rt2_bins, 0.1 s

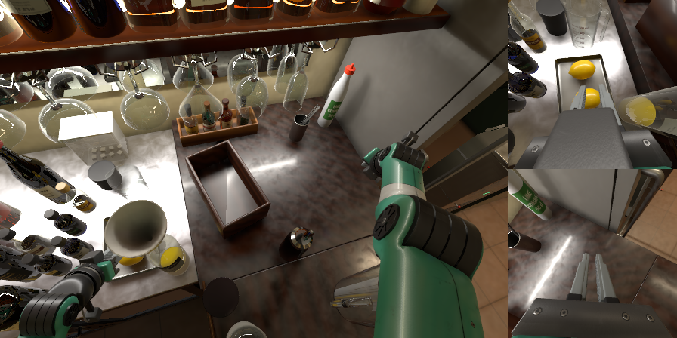R 458 -637 227, 39 -37 -84, -85 -49 -18, 12. L 409 91 117, 61 -16 -78, -6 -99 16, 24. Base. Camera 194 -167 805, 48 -19 -86, -24 -97 8

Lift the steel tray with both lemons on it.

0 128 128 128 128 128 128 216 121 132 126 130 125 130 178 128 128 128
